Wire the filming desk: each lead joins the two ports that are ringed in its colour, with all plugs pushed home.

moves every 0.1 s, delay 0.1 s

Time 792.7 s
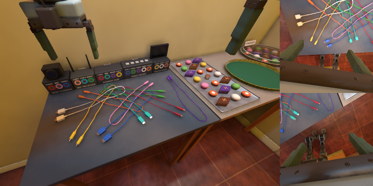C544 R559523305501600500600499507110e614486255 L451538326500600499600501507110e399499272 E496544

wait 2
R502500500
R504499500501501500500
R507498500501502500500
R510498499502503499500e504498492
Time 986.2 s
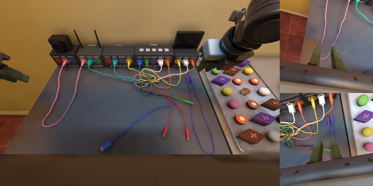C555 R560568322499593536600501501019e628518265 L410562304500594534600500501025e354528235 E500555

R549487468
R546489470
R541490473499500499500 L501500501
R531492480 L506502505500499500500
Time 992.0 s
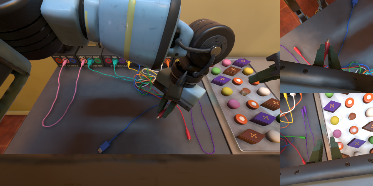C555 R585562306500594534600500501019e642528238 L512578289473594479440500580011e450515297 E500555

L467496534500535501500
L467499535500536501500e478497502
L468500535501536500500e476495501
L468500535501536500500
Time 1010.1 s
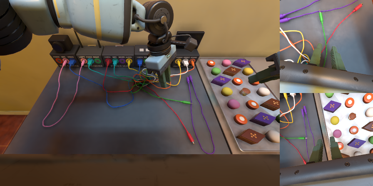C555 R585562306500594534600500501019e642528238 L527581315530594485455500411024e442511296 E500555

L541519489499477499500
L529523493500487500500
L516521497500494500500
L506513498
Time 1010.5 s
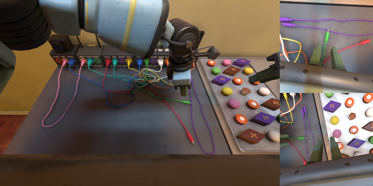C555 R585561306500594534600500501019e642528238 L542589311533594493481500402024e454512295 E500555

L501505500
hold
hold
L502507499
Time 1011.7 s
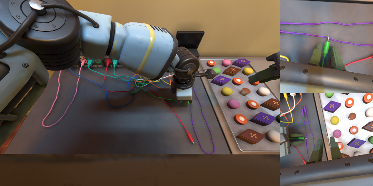C555 R585562306500594534600500501019e642528238 L547604310534594493480500402024e460522296 E500555

L500500500500500500476
hold
hold
hold
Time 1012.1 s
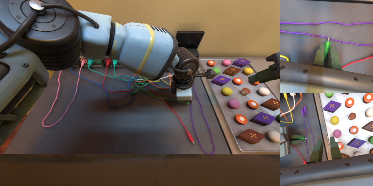C555 R585562306500594534600500501019e642528238 L547604310534594493480500402011e459522296 E500555

hold
hold
L500492500
L500481500
L500467500500504500500
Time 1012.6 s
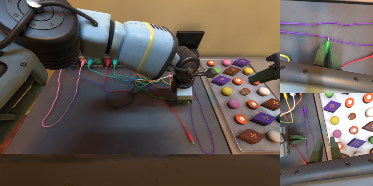C555 R585562306500594534600500501019e642528238 L547599310533594493480500402011e459520296 E500555

L498457500500509500500
L492452501500519500500
L485454502500528500500
L478465505499534501500
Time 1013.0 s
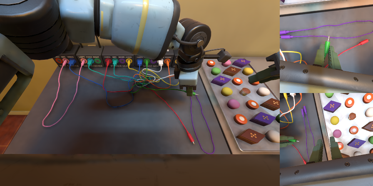C555 R585562306500594534600500501019e642528238 L544582310531594485455501411011e454515296 E500555

L473477507500536501500
L470488507500536500500
L468494508500537500500
L468498509500537501500
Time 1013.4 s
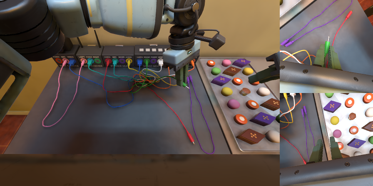C555 R585562306500594534600500501019e642528238 L531575313519594471416500446011e451518297 E500555

L468500509500537501500
L468500509500537500500
L467501510500536500500
L467500511501537500500
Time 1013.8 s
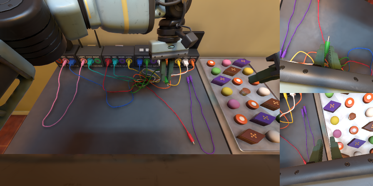C555 R585562306500594534600500501019e642528238 L517574317501594465400500498011e449521298 E500555

L468500511501537500500
L468500511500537500500
L468501511500536501500
L468500512500536501500
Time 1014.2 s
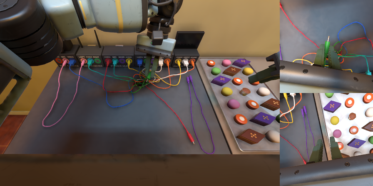C555 R585562306500594534600500501019e642528238 L503575322483594470413500550011e446521298 E500555

L468499513501537500500e486487499
L469500513500537500500e484483497
L469500512500537500500
L470500513500536500500
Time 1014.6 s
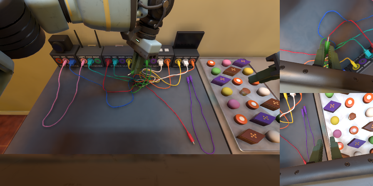C555 R585562306500594534600500501019e642528238 L489575327470594483452500588011e439516298 E500555

L470499514500536500500
L470500514500536501500
L471500514501537501500
L471500514501537500500
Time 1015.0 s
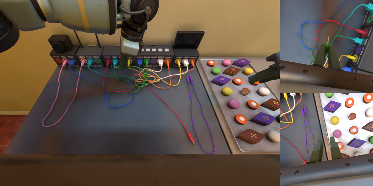C555 R585562306500594534600500501019e642528238 L477575333465594502504500600011e427514297 E500555

L471499513500536500500
L471499513500536501500e466496492
L472500514500537501500e464498490
L473500513500536501500
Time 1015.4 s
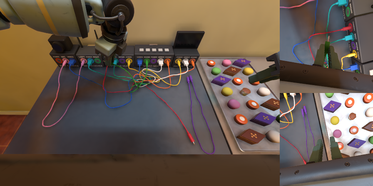C555 R585561306499594534600500501019e642528238 L463574340472594521561500579011e412513293 E500555

L473500513500536500500
L473502514500536500500
L472506515500537501500
L471513517500536501500
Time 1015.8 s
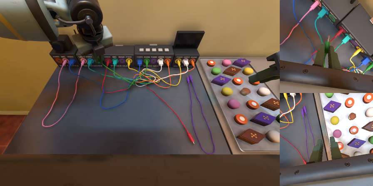C555 R585561306500594534600500501019e642528238 L451576346487594532593500536011e395516287 E500555

L472522520500534500500
L479532521500527500500
L487538520500519501500
L494533515501511501500
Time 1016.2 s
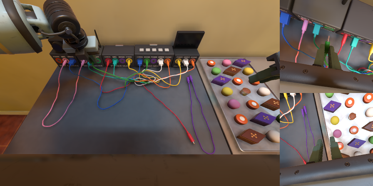C555 R585561306500594534600500501019e642528238 L444588353499594534600500504011e387525284 E500555

L499522510
L500510504
L500503501
L500500500
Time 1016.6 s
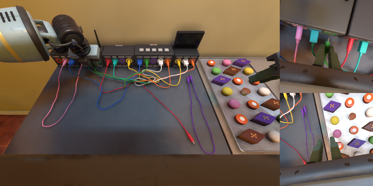C555 R585561306500594534600500501019e642528238 L443594356500594535600500500011e387529285 E500555

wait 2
L500500502499500500500
L501501504
L501501505
L500500506
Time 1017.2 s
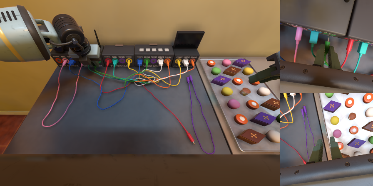C555 R585561306500594534600500501019e642528238 L444594357500594534600500500011e388529286 E500555

L499500509
L500500513501501500500
L500500514
L500501514502500500500
